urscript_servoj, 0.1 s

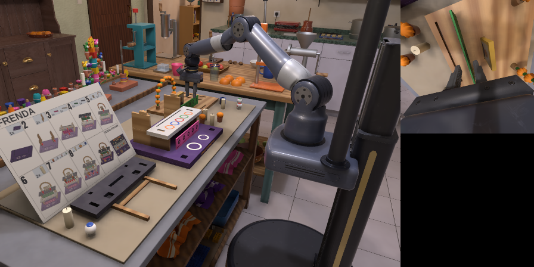R joints 22 65 43 0 72 -112, 645 -236 101, 0 0 -100, 100 0 0, 30. Torso joints 502. Base. Camera 14 1088 595, 36 -83 -44, -91 -41 4
servoj([0.3832, 1.1368, 0.7461, -0.0003, 1.2525, -1.9528])
rq_move(186)
set_torso([0.502])
set_base([0.000, 0.000, 0.0000])

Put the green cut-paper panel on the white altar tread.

servoj([0.3827, 1.1631, 0.7458, -0.0003, 1.2268, -1.9524])
